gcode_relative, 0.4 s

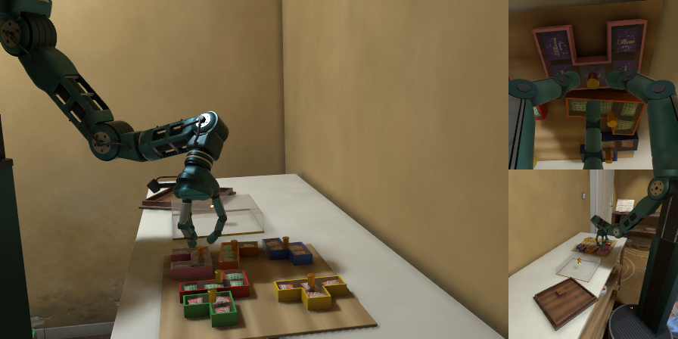R 124 -482 873, 0 0 -100, 99 14 0, 34, tips 0 -26 152, 22 13 153, -22 12 152. Base. Camera -682 -1173 1214, 82 55 -18, 55 -83 -3

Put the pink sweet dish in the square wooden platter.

G91 G1 X1.2 Y-1.6 Z-5.1 A-0.4 B-0.4 C-0.3 S30.4
M100 (thumb) 0.0 3.1 0.0
M100 (index) -3.6 -1.6 -0.1
M100 (middle) 2.8 -1.7 -0.4
